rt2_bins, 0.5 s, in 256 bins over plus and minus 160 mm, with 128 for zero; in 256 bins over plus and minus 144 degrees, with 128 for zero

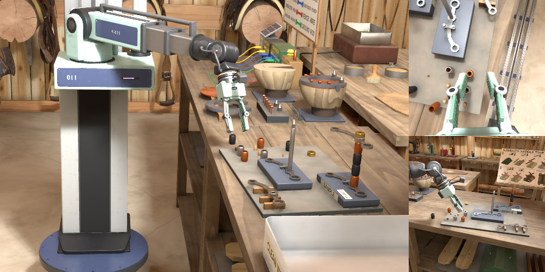R 638 434 116, 51 15 -85, 29 -96 1, 38. Camera 2501 75 713, -94 13 -32, 13 99 4

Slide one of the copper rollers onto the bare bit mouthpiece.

0 125 133 125 128 128 128 154
